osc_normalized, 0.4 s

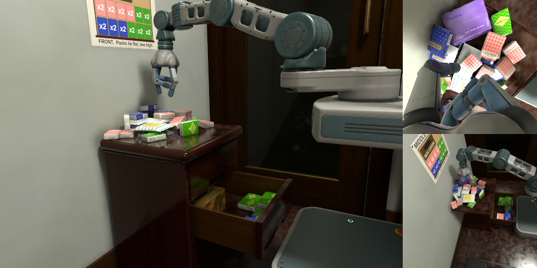R 756 -24 715, 8 3 -100, -94 33 -7, 63, tips 0 -41 158, -23 0 97, 0 41 158, 15 0 129. Base. Camera 45 853 793, 52 -83 -23, -85 -52 -4

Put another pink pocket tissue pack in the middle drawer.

[0.013, 0.002, -0.101, 0.021, 0.019, 0.000, 0.22, 0.000, 0.000, 0.000, 0.000, 0.000, 0.000, 0.000, 0.000, 0.000, 0.000, 0.000, 0.000, 0.000, 0.000, 0.000]
